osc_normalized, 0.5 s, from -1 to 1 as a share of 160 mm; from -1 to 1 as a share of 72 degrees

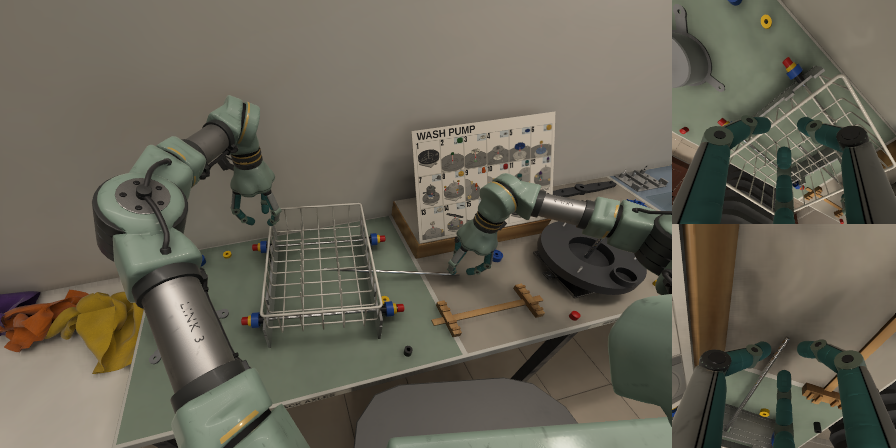R 551 -171 907, 0 14 -99, -100 -1 0, 36, tips 0 -25 146, 22 13 147, -23 13 147. L 608 329 1070, 0 -1 -100, 99 -15 0, 36, tips 0 26 147, 22 -13 146, -23 -13 146. Base. Camera 42 176 1571, 72 -3 -69, -6 -100 -2

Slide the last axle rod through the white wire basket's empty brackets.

[-0.005, 0.008, -0.055, 0.007, 0.001, -0.007, 0.57, 0.000, 0.019, 0.007, -0.018, -0.012, 0.000, 0.030, -0.015, 0.000, 0.000, 0.000, 0.000, 0.000, 0.000, 0.000, 0.49, 0.000, 0.000, 0.000, 0.000, 0.000, 0.000, 0.000, 0.000, 0.000, 0.000, 0.000, 0.000]
